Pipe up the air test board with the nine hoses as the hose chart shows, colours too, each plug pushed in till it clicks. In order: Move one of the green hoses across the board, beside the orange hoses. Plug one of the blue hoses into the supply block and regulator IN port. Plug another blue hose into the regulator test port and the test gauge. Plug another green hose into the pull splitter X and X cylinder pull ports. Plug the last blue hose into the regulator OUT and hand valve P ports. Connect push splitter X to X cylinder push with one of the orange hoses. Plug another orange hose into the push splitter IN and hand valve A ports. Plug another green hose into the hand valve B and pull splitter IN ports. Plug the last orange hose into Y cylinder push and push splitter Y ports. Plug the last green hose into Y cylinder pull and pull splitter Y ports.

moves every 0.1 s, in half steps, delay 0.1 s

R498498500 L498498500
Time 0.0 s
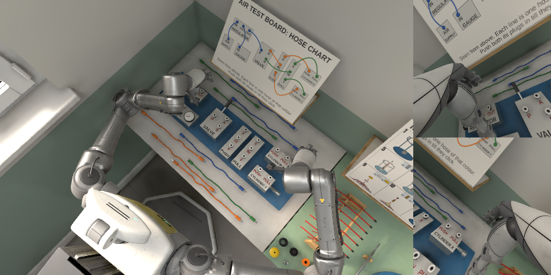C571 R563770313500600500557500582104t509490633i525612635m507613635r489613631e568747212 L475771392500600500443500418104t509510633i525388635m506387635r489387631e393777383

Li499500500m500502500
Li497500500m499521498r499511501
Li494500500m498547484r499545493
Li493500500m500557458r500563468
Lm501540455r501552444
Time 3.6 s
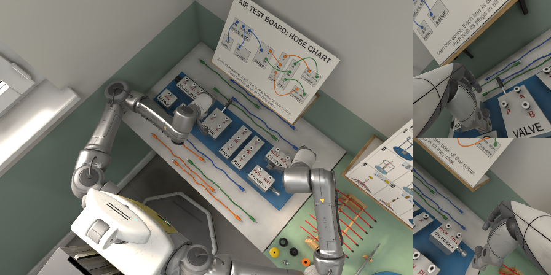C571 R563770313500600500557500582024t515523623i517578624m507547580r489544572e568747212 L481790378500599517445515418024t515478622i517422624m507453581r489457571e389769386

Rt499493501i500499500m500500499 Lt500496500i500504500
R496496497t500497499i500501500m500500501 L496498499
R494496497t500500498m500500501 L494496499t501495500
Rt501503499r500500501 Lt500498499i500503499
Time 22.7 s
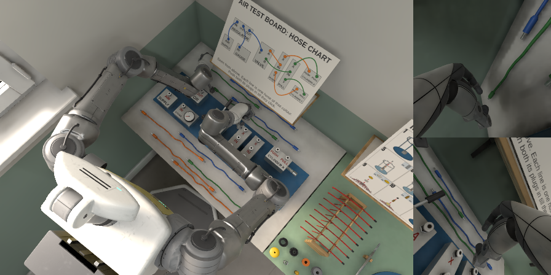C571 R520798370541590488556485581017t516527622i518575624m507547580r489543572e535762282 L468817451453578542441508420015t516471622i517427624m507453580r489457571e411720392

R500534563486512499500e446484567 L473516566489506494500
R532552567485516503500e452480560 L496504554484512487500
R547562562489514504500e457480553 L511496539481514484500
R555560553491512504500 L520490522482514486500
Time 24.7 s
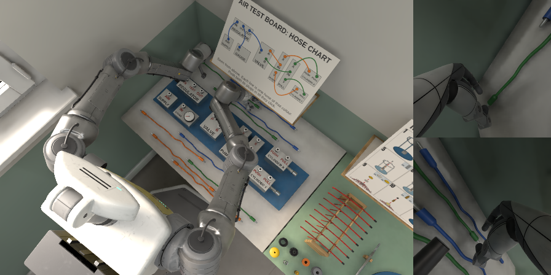C571 R535822396535587467569499572017t516527622i518575624m507547580r489543572e511753309 L469822464468590530431500428015t516471622i517427624m507453580r489457571e406723393

R503520496500502500500 L505518495500498500500
R503526496 L505524495500496500500e528530483
R501524496500502500500 L503522496e526528483
R499520494 L501518496500498500500
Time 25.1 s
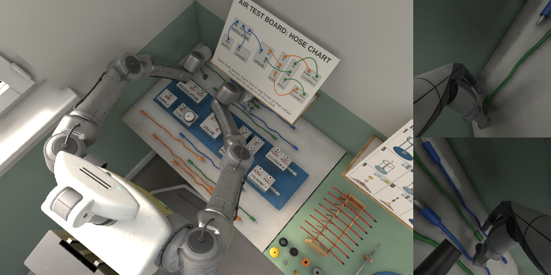C571 R536826396535587466570500571017t516527622i518575624m507547580r489543572e507753310 L470827463468590530432500426015t516471622i517427624m507453580r489457571e409726391

R499512496e479492512 L498512498
hold
hold
L501504496
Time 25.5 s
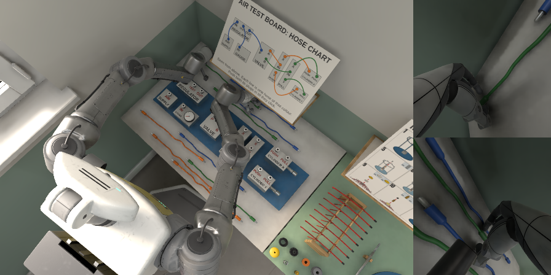C571 R535828396535587466571499571017t516527622i517575623m507547580r489543572e505752312 L470828463468590529433500426015t516471622i518427623m507453580r489457571e411729389

hold
hold
R499504496t500501500i500499500 L499504494t500498500i500501501
Rt501505500i501496500 L499506494t501495500i501504501
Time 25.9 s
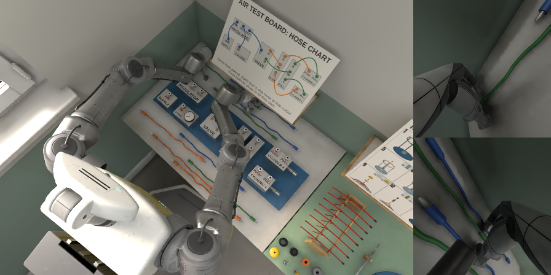C571 R536828396535587466571499571017t516527622i517575623m507547580r489543572e505752312 L470828463468590529433500426015t516472622i518428623m507453580r489457571e411729389

R499506496e495494507
Re497492506 L499508494t501495500i501505500
R499506494t501504500i501496500 Lt501495500i501505500
Rt501504500i501496500 Lt501495500i501505500
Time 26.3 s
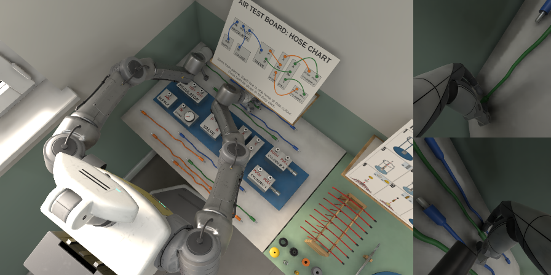C571 R536828397535587466571499571013t516531622i518573623m507547580r489543572e505751312 L471828464468590530433501426009t517466622i518429624m507453580r489457571e411729389

Rt501504500 L497510493t501495500i501505500
Rt501504500i501496500 Lt501495500
Rt501504501 Lt501495500i501505500
Ri500496501 Lt501495500
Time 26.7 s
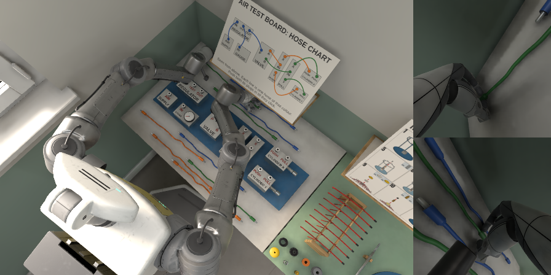C571 R536828397535587466571499571008t517535622i518572623m507547580r489543572e505751312 L471828464468590530433501426002t518460622i518431624m507453580r489457571e411729389

Rt500504500 Lt501495500i501505500
Rt501505500i501495500 Lt500499500i500501500
Rt501505500i501495500 Lt500495498i501507498m500500498r500500498
Rt501505500 Lt501490496i502512495m500500496r500500497
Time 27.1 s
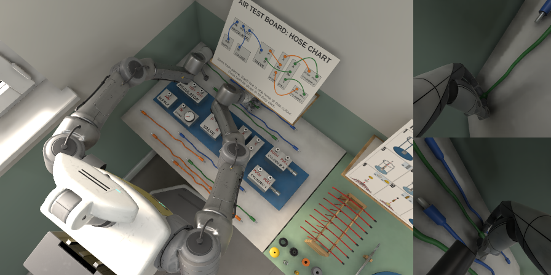C571 R536828397535587466571499571003t518539622i518570624m507547580r489543572e505751312 L471828464468590530433501426000t518458622i518432624m507453580r489457571e411729389

Rt501504500i501495500 Lt501488495i503514494r500500497
Rt501505500i501495500 Lt501488495m500500497r500500497
Rt500501500i500499500 Lt501488495m500500497r500500497
Rt500505498i501494497m500500499r500500498 Lt501488495i502512495m500500497r500500497
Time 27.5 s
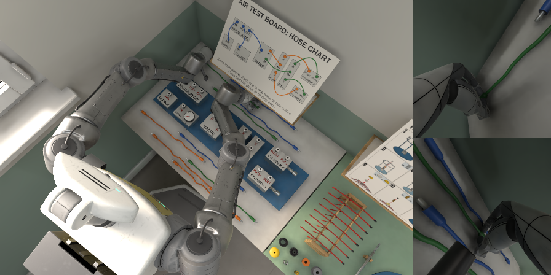C571 R536828397535587466571499571000t518543622i518569624m507547580r489543572e505751312 L470828464468590530433501426000t519457621i519433623m507453576r489457567e411729389

Rt501509496i502489495m500500496r500500497 Lt501488495m500500497r500499497
Rt501512495i503486494r500500497 Lt501488495m500500497r500499497
R499500496t501512495i502487495m500500497r500500497 L497502493t501488495m500500497r500499497
R499490496t501512495m500500497r500500497 L497492493t501488495m500500497r500499497
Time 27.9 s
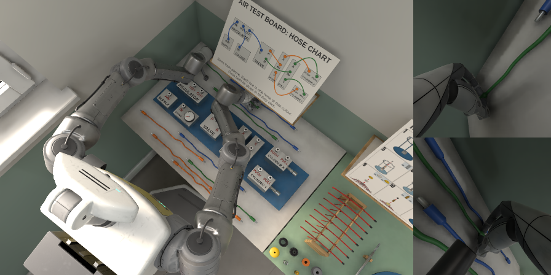C571 R536828396535587466571499571000t519543621i519567623m507547576r489544569e505751312 L470828464468590530433501426000t519457621i519433623m507453572r489456563e411729389

R503474493500496498500t501512495m500500497r500500497 L501480486502500500500t501488495m500499497
R509458487505492495500t501510496i502491496m500500497r500500497 L503468472506498501500t501489496r500499499
R517450477510488492500t501510496m500500497r500501497 L512462461512496502500t501489496m500499499r500498499
R521450465512484488500t501511496i502490496m500500497r500501497 L521460457516494503500t501488495m500499499
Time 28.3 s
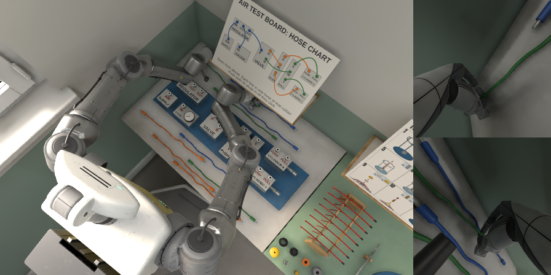C571 R536824396537587468569497573000t518543622i518566623m507547573r489544565e514752309 L471826461468590531433502426000t519457622i519434623m507452568r489455561e408725391

R525452456515482485500t501512495i502489495m500500497r500501497 L531460457520492504500t501488495e529482496
R524454452516480483500t501512495i502488495m500501497 L535458458520492504500t501488495
R524456448516478483500t501513494r500501498e582494432 L533460454522492504500t501488495
R523454443516476483500t501513494m500501499r500502499e578488432 L532460451522490504500
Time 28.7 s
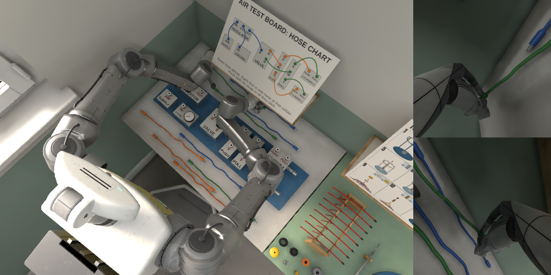C571 R542813388551585486556480581000t519543622i519566623m507548569r489545561e532753296 L477816452464583542437512423000t519457622i519434623m507451567r489453560e411720392

R522454437516478483500t501513494m500501499e573486427 L531460447522490504500
R521454433518478483500t501513495e568486424 L531456443522492504500
R520454429518478483500t501513495e564482421 L525458436521492506500
R517452422516478481500t501513494e563476417 L522458429521492506500
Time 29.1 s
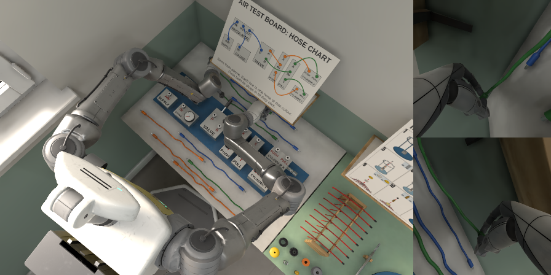C571 R546804378561579503541466585000t519544622i519567623m507549568r489547560e548750280 L483809443460577551441521422000t519457622i519434623m507451567r489453560e418718390

R515450413516478483500 L514460415522492504500
R510450406515480485500 L505462401520494504500
R505452403513482486500 L492464393516496503500e527500487
R499458402509486487500 L485470389509496504500e523500488
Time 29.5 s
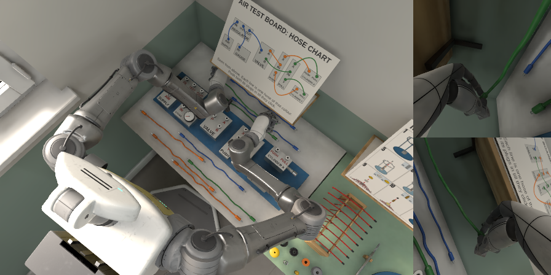C571 R550793359568569524520451585000t519544622i519567623m507549567r489547560e561745261 L486799424456567560444532423000t519457622i519434623m507451567r489453560e424717388

R494466405506490491500 L477478388506498503500e518508489
R491472409503494494500e522476431 L471486388504500503500e512516490
R489480410e517480436 L468490390500502502500e510520490
R487484410e510484439 L469494388496502499500e530496483
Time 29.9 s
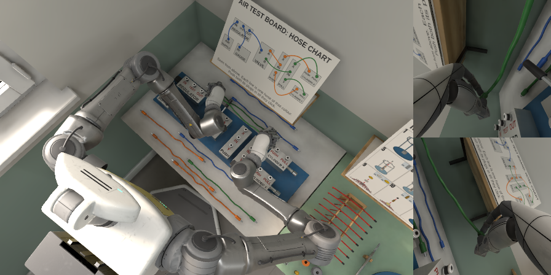C571 R549786340570565531512447584000t519544622i519567623m507549567r489547560e567739244 L481794401456564563444535425000t519457622i519434623m507451567r489453560e426718387

R485492408498504502500e506490440 L467500388494504499500e563460471
R485498408495506503500e501492443 L466502390492504500500e585440461
R485508408491510506500e498496447 L466508390487504502500e580452456
R484514405488512508500e494500446 L468512390486506499500e565474458
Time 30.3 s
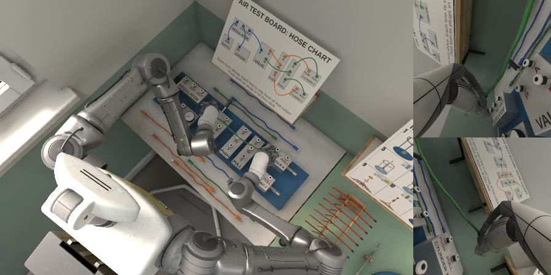C571 R546785321569567528515449584000t519544622i519567623m507549567r489547560e569736231 L475794379460568562441533426000t519457622i519434623m507451567r489453560e437712382

R484522403488514510500e492502447 L470518390482508499500e548498462
R486532404486518511500e490504447 L474524391478510498500e534516472
R490542404483520515500e488506449 L481528397474510497500e521528476
R492548405480522517500e487504451 L487534402474510497500e514536478
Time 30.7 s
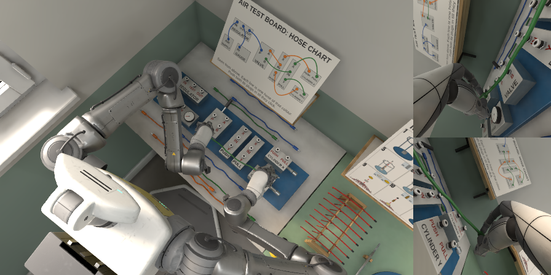C571 R544791301566574515528458586000t519544622i519567623m507549567r489547560e567736220 L471798356466576555436525427000t519457622i519434623m507451567r489453560e447710374

R494552407480524517500e488502455 L491536411474512497500e510538482
R494554413480524517500e487502461 L496536418473512495500t501491496i501510496e507536483
R498558418480522517500e489500463 L498540424473512495500i501509496e503532486
R499558420480522519500e490496466 L503542431474512495500t501490496i501510496e503530486
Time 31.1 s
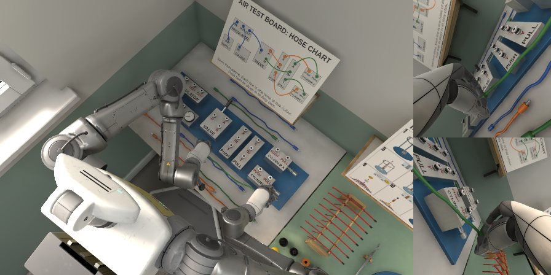C571 R543802282557582495546474585000t519544622i519567623m507549567r489547560e565737210 L470806337473586543431514429000t518457622i519434623m507451567r489453560e449718370

R500558425482522517500e492496470 L506542438474512495500t502488495i502512495e500528488
R501556433483520515500e492498476 L507542444476510495500t502488495e498526491
R501554441485518513500e493498482 L507542454478510496500t502487495i502513495e495524493
R502548449487516514500 L507540465482508497500t502487495
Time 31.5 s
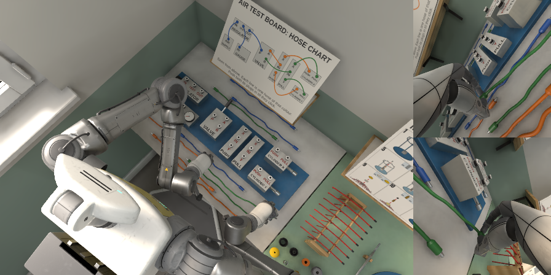C571 R543815266545586477560491580000t519544622i519567623m507549567r489547560e563736203 L472816324478593530426504433000t518457622i518434623m507451567r489453560e450724367

R499540461490512510500 L507538475487506495500e486530499
R499534471493508507500 L509536483491504496500e473544505
R499520484i501488495 L505526493e474536507
Rt502509496i500492497 L500512498496502499500
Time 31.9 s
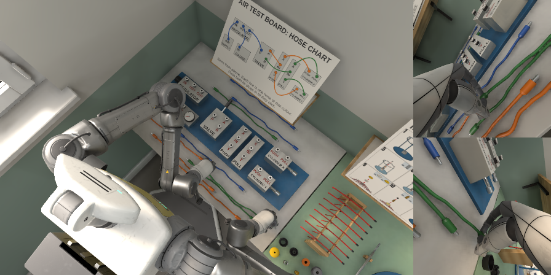C571 R543824258537587468566500575000t519544622i519567623m507549567r489547560e561737200 L474824319481595523423500436000t518457622i518434624m507451567r489453560e447731366

Rt502506498i500495499 Lt502488494i502512494
Rt502506498 Lt501492496i501508496
Rt502506497 Lt501495498i501505498
Rt502506497
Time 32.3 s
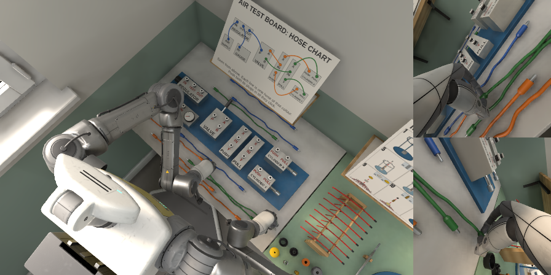C571 R543824258536587468566500575000t519544622i518567624m507549567r489547560e561736200 L474824319481596522423500437000t518457622i518434623m507451567r489453560e446733366

L498498502
R495498503 L497500504
hold
hold
